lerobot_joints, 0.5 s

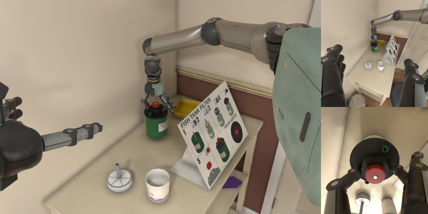R joints 73 67 -94 53 -70 6 -99, 472 -657 978, -1 -1 -100, -100 8 1, 46, tips 0 -32 144, 23 85 143, 0 32 146, -23 85 143. L joints 89 47 -66 82 -61 56 141, 579 85 1435, -15 -95 -29, -98 18 -7, 126, tips 0 76 145, 23 -74 147, 0 -74 147, -23 -74 147. Torso joints 920. Base. Camera 364 466 1713, 6 -84 -54, -100 -5 -3
{"right_j1.pos": 72.5, "right_j2.pos": 67.4, "right_j3.pos": -93.9, "right_j4.pos": 52.8, "right_j5.pos": -70.0, "right_j6.pos": 6.0, "right_j7.pos": -98.5, "right_grip.pos": 37, "right_thumb_x.pos": 0.0, "right_thumb_y.pos": -31.8, "right_thumb_z.pos": 144.4, "right_index_x.pos": 23.0, "right_index_y.pos": 84.9, "right_index_z.pos": 142.6, "right_middle_x.pos": 0.0, "right_middle_y.pos": 32.0, "right_middle_z.pos": 146.2, "right_ring_x.pos": -23.0, "right_ring_y.pos": 84.9, "right_ring_z.pos": 142.5, "left_j1.pos": 89.0, "left_j2.pos": 46.6, "left_j3.pos": -65.7, "left_j4.pos": 82.2, "left_j5.pos": -61.3, "left_j6.pos": 56.0, "left_j7.pos": 140.6, "left_grip.pos": 100, "left_thumb_x.pos": 0.0, "left_thumb_y.pos": 75.8, "left_thumb_z.pos": 144.9, "left_index_x.pos": 23.0, "left_index_y.pos": -74.1, "left_index_z.pos": 146.5, "left_middle_x.pos": 0.0, "left_middle_y.pos": -74.1, "left_middle_z.pos": 146.5, "left_ring_x.pos": -23.0, "left_ring_y.pos": -74.1, "left_ring_z.pos": 146.5, "t1.pos": 919.9, "forward.pos": 0.0, "left.pos": 0.0, "turn_left.pos": 0.0}

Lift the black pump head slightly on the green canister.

{"right_j1.pos": 70.5, "right_j2.pos": 67.2, "right_j3.pos": -93.8, "right_j4.pos": 52.9, "right_j5.pos": -68.1, "right_j6.pos": 6.4, "right_j7.pos": -98.1, "right_grip.pos": 25, "right_thumb_x.pos": 0.0, "right_thumb_y.pos": 1.3, "right_thumb_z.pos": 130.8, "right_index_x.pos": 23.0, "right_index_y.pos": 90.0, "right_index_z.pos": 139.4, "right_middle_x.pos": 0.0, "right_middle_y.pos": -16.8, "right_middle_z.pos": 121.2, "right_ring_x.pos": -23.0, "right_ring_y.pos": 90.0, "right_ring_z.pos": 139.4, "left_j1.pos": 88.9, "left_j2.pos": 46.7, "left_j3.pos": -65.6, "left_j4.pos": 82.4, "left_j5.pos": -61.2, "left_j6.pos": 56.0, "left_j7.pos": 140.6, "left_grip.pos": 100, "left_thumb_x.pos": 0.0, "left_thumb_y.pos": 75.8, "left_thumb_z.pos": 144.9, "left_index_x.pos": 23.0, "left_index_y.pos": -74.1, "left_index_z.pos": 146.5, "left_middle_x.pos": 0.0, "left_middle_y.pos": -74.1, "left_middle_z.pos": 146.5, "left_ring_x.pos": -23.0, "left_ring_y.pos": -74.1, "left_ring_z.pos": 146.5, "t1.pos": 920.2, "forward.pos": 0.0, "left.pos": 0.1, "turn_left.pos": 0.0}
